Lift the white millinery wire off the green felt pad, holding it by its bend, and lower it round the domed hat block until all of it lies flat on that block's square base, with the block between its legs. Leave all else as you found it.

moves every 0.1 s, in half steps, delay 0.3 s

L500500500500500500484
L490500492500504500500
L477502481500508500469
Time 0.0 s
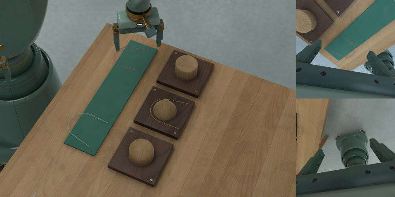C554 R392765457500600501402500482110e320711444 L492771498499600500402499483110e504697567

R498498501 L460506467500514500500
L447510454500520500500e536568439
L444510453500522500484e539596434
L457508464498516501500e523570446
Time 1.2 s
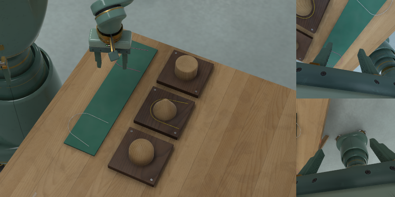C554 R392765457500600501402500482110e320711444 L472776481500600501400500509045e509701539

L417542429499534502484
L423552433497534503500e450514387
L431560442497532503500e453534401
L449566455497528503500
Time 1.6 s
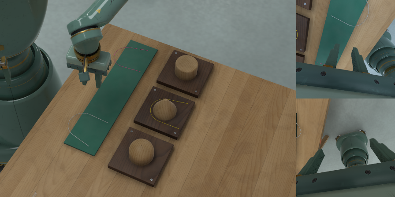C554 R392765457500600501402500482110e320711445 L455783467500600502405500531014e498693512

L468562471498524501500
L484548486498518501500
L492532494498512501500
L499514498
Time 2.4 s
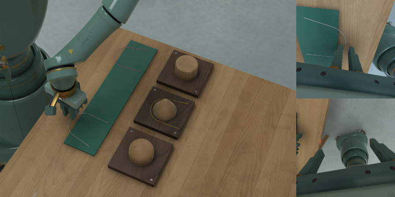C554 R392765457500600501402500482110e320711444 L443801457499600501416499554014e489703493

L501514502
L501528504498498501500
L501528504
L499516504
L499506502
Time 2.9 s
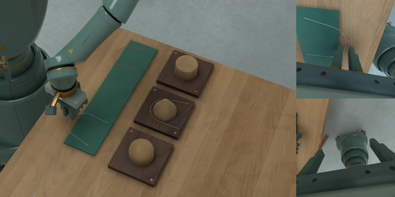C554 R392765457500600501402500482110e320711444 L443803457499600501416499554014e489704492

hold
hold
L500500500500500500486
hold
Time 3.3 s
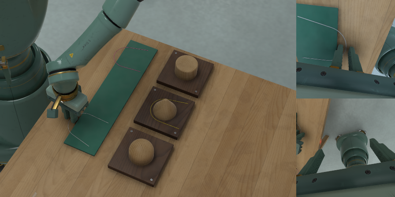C554 R392765457500600501402500482110e320711444 L443806458499600500415499553014e489706491

hold
hold
hold
hold
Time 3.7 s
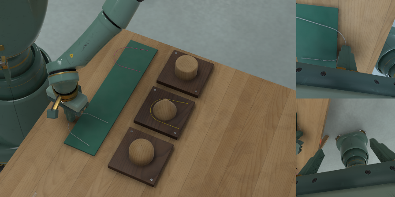C554 R392765457500600501402500482110e320711444 L443806458499600500415499553000e489706491

L500484500
L504468499e508484514
L511450495500498500500e510478522
L524438488500496500500e514474529
L545434474500494500500
L564436461502492499500
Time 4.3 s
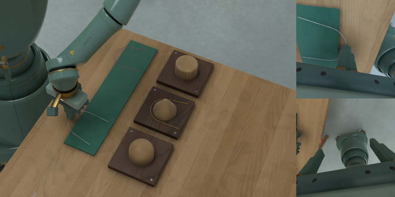C554 R392765457500600501402500482110e320711445 L444800457499600500415499553000e490703494

L580446450502492499500
L588464448500492500500
L591482445499492498500
L591494445499492498500
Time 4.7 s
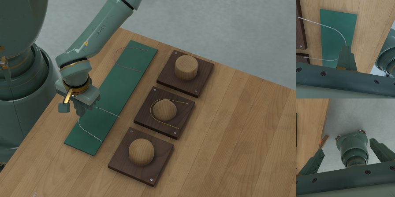C554 R392765457500600501402501482110e320711444 L454789450499600500413499549000e493699500

L580504450499492498500
L568512460499494498500
L546518471499496498500
L527520483499496498500
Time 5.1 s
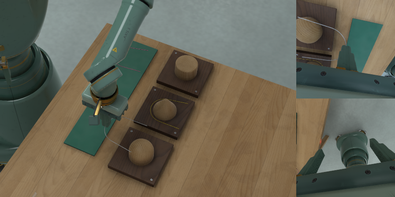C554 R392765457500600501402500482110e320711444 L475786437499600500410499543000e496702501

L511512493
L502504499e502510499
hold
hold
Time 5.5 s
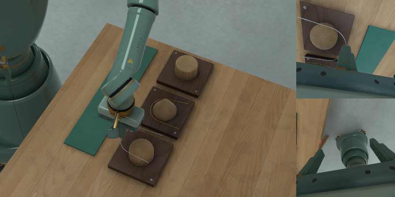C554 R392765457500600501402500482110e320711444 L482789433499600501409499541000e495705498

L498514499
L495528497
L496542499
L498548501
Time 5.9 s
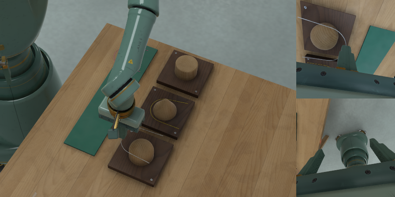C554 R392765457500600501402500482110e320711444 L482790433499600500409499541000e495706499

L501546502
L500536500
L500524500
L499514502
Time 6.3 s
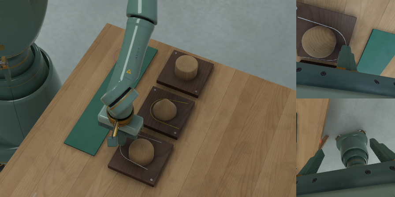C554 R392765457500600501402500482110e320711444 L481799433499600501409499541000e494710496

hold
L500500500
hold
hold
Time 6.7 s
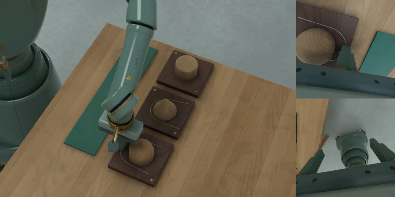C554 R392765457500600501402500482110e320711444 L481804433499600500409499541000e494713495

L500500500500500500513
hold
hold
hold
L500492500
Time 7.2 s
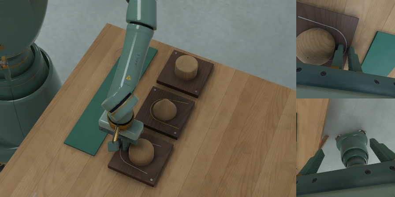C554 R392765457500600501402500482110e320711444 L481804433499600500409499541013e494713495

L500476500
L497452503
L493428506
L487412507
L480406509
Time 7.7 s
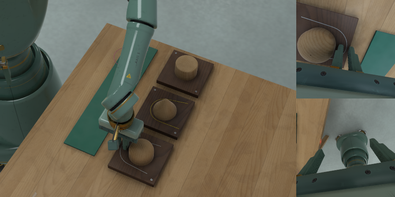C554 R392765457500600501402500482110e320711444 L481800432499600500409499541013e494712495

L474412511500500500540e499458519
L472426513500500500540
L478448512502500499540
L489474507502500501540
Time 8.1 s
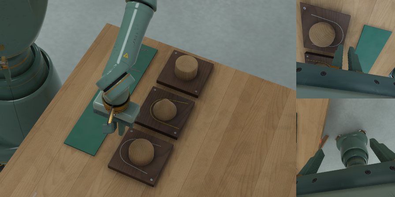C554 R392765457500600501402500482110e320711444 L478782434500600500409500541014e495703499

L496494501501500502540
L500500500500500500516
hold
hold
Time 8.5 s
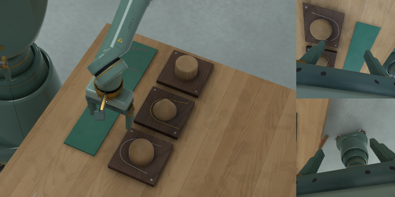C554 R392765457500600501402500482110e320711444 L475774436499600500409499541106e494697502

hold
hold
hold
hold
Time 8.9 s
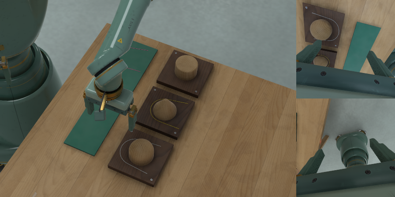C554 R392765457500600501402500482110e320711444 L475774436500600500409500541110e494697502

hold
hold
hold
hold
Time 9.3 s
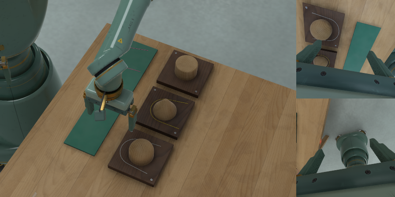C554 R392765457500600501402500482110e320711444 L475774436500600500409499541110e494697502

hold
hold
hold
hold
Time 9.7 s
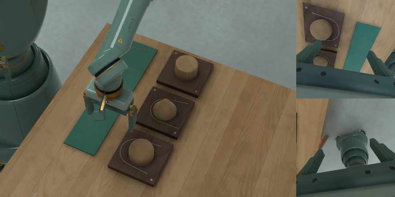C554 R392765457500600501402500482110e320711444 L475774436499600500409499541110e494697502

done
